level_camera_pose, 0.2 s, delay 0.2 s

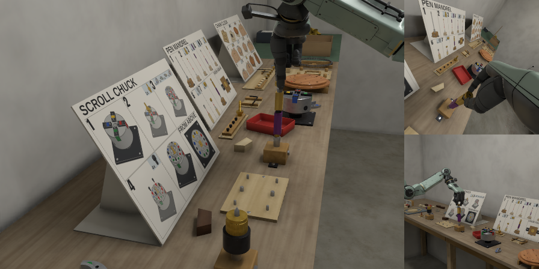R 189 246 947, 0 100 1, 18 -1 98, 9, tips 19 35 149, 22 72 150, 8 54 83, -13 50 75. Base. Camera 468, -1 38 92, 100 2 0
R547562487500600501518499598009t500500500i500500500m500500500r500500500 B500500500

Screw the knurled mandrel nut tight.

R547561487500600501518499598014t492498499i507504500
